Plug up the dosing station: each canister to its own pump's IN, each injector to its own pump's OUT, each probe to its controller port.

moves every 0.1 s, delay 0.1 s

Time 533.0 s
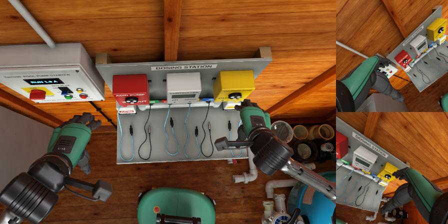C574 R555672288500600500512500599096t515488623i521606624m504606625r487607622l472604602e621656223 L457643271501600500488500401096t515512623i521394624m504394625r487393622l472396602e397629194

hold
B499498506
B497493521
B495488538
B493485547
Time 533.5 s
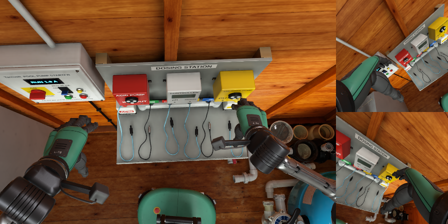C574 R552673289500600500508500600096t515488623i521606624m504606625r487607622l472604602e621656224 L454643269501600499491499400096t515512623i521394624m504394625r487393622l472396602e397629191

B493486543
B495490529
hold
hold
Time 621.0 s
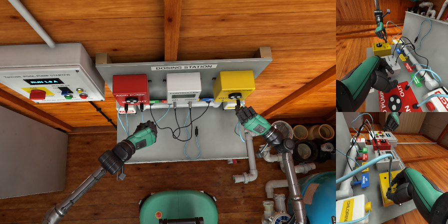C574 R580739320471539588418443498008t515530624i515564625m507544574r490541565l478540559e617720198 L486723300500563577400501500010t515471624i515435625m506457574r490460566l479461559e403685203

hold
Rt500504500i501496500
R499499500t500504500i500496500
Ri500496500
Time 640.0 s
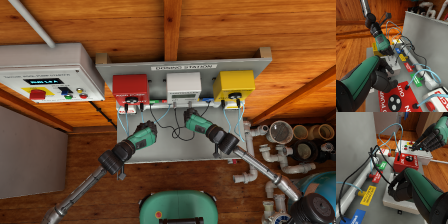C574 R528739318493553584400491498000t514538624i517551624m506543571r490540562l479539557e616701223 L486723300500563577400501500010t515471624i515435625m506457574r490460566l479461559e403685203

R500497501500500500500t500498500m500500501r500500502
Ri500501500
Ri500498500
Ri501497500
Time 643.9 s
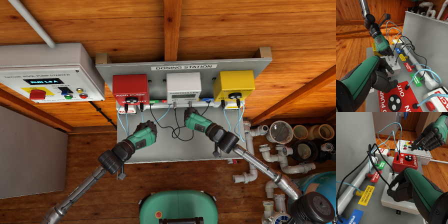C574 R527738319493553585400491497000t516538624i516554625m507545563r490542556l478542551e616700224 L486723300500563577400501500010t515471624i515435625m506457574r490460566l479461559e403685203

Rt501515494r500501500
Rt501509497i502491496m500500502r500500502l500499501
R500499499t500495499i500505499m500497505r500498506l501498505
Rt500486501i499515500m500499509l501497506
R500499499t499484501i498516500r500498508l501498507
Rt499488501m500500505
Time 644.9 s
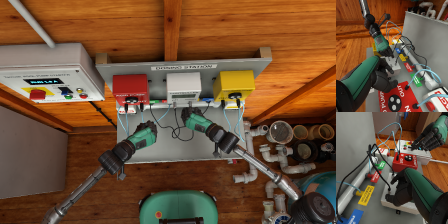C574 R527738319493553585400491497020t515522624i515571625m506543573r490540565l478539559e616700223 L486723300500563577400501500010t515471624i515435625m506457574r490460566l479461559e403685203

R502493490
R504487479
R507481470
R512477463
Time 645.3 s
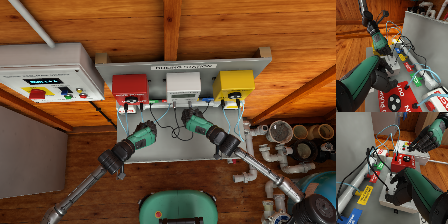C574 R528735315493553585400491497020t515522625i515571625m506543574r490540566l478539559e619701221 L486723300500563577400501500010t515471624i515435625m506457574r490460566l479461559e403685203

R517474459
R520474461
R519476466
R514483475
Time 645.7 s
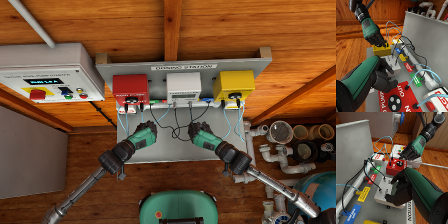C574 R534725299493553585400491498020t515522625i515571625m506543574r490540566l478539559e629699210 L486723300500563577400501500010t515471624i515435625m506457574r490460566l479461559e403685203

R509490484
R504495493
hold
hold
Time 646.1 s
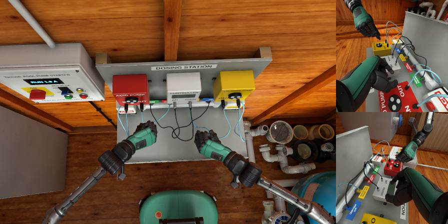C574 R538720291493553585400491497020t515522625i515571625m506543574r490540566l478539559e635695205 L486723300500563577400501500010t515471624i515435625m506457574r490460566l479461559e403685203

hold
hold
hold
hold
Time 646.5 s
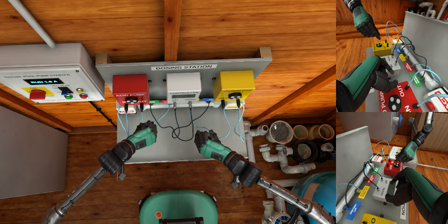C574 R538720291493553585400491498020t515522625i515571625m506543574r490540566l478539559e635695205 L486723300500563577400501500010t515471624i515435625m506457574r490460566l479461559e403685203

hold
hold
hold
hold
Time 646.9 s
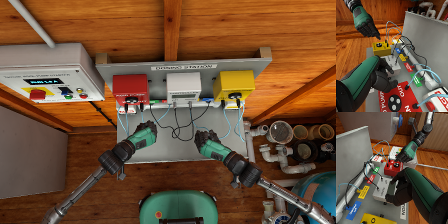C574 R538720291493553585400491498020t515522625i515571625m506543574r490540566l478539559e635695205 L486723300500563577400501500010t515471624i515435625m506457574r490460566l479461559e403685203

done
